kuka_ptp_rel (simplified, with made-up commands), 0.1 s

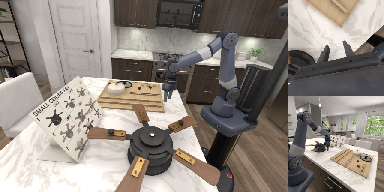R joints 16 28 86 1 66 47, 482 -119 149, 0 1 -100, -90 -44 0, 46. Torso joints 560. Base. Camera 992 588 614, -37 -80 -47, -92 39 7

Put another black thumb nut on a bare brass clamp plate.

PTP_REL {A1 3.51, A2 0.99, A3 -0.76, A4 -0.15, A5 -0.25, A6 -4.97}
